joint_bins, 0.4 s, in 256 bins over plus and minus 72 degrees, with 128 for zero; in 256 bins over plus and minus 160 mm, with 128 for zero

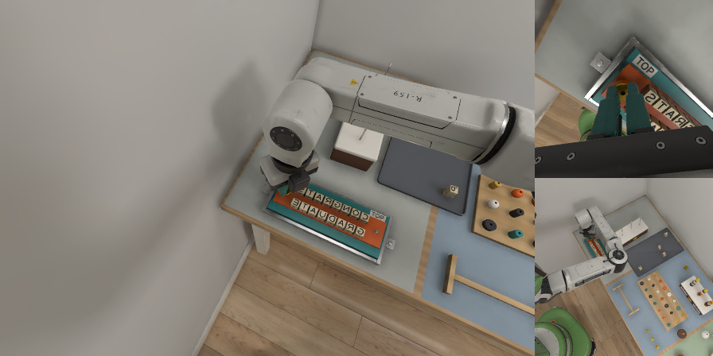R joints 25 71 -98 97 -110 85 38, 723 208 857, 0 -1 -100, 59 -81 1, 12. Torso joints 451. Base. Head 11 64. Camera 503 207 1351, 43 8 -90, 19 -98 0

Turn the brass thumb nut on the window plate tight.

128 127 126 127 127 126 107 34 128 128 128 128 128 128
